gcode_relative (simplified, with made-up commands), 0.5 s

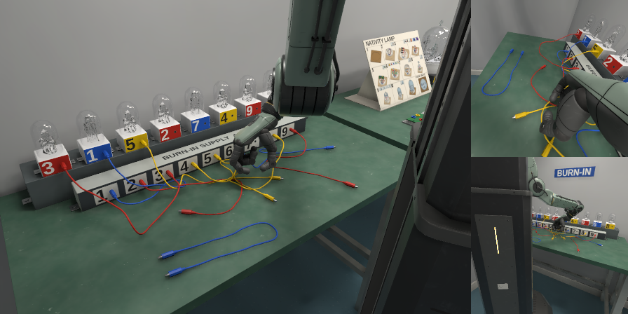R 258 -301 48, -25 26 -93, 84 54 -7, 13, tips 22 33 129, 23 79 131, 8 53 90, -13 48 79. Base. Camera 9 427 554, 34 -79 -51, -92 -39 0

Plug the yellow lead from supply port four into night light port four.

G91 G1 X-10.9 Y-2.5 Z-5.6 A2.1 B-2.9 C11.2 S13.3
